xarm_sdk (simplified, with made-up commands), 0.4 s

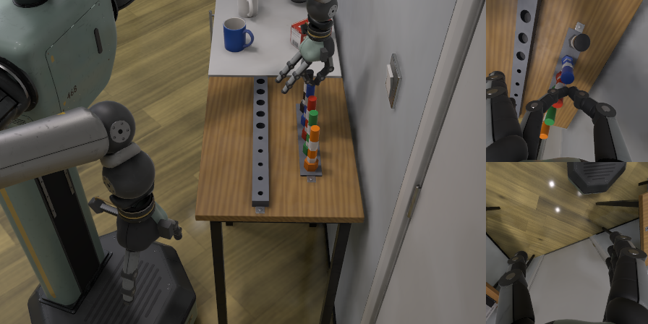R 420 -298 304, 0 0 -100, 0 100 0, 126, tips 0 -75 145, 23 74 147, 0 74 147, -23 74 147. L 526 457 179, 0 0 -100, 82 58 0, 0, tips 0 10 145, 23 -95 135, 0 -3 146, -23 -91 138. Base. Camera 781 -765 1156, -25 64 -73, 94 35 -1
right.set_servo_cartesian([419.5, -297.8, 304.4, -179.8, -0.2, 180.0])
right.set_gripper_position(850)
right.move_thumb(0.0, -75.3, 145.1)
right.move_index(23.0, 73.6, 146.7)
right.move_middle(0.0, 73.6, 146.7)
right.move_ring(-23.0, 73.6, 146.7)
left.set_servo_cartesian([526.4, 456.7, 179.0, -179.7, 0.0, 125.3])
left.set_gripper_position(0)
left.move_thumb(0.0, 9.7, 144.8)
left.move_index(23.0, -95.1, 135.5)
left.move_middle(0.0, -3.2, 145.8)
left.move_ring(-23.0, -91.4, 138.1)
base.move(0.0, 0.0, 0.0)

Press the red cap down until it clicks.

right.set_servo_cartesian([418.0, -301.0, 304.1, -180.0, -0.2, 180.0])
left.set_servo_cartesian([540.4, 413.1, 172.9, -179.7, 0.0, 125.3])
left.move_thumb(0.0, -1.9, 139.7)
left.move_index(23.0, -86.8, 140.1)
left.move_middle(0.0, 13.5, 137.3)
left.move_ring(-23.0, -85.8, 141.5)
base.move(-0.3, -0.2, 0.0)
